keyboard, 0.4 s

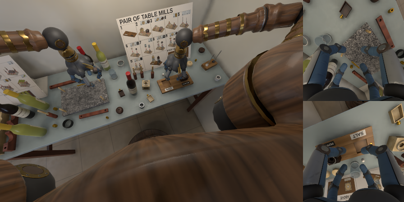R 151 655 474, -1 100 0, -72 -1 69, 69, tips 0 -45 179, 45 0 179, 0 44 179, -45 0 179. L -384 603 402, 0 100 0, 39 0 -92, 70, tips 0 45 179, 45 0 179, 0 -45 179, -45 0 179. Base. Camera 1622, 0 92 38, 100 0 0

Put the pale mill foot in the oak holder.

R> a84 r11 s26 i1 q16 L> x1
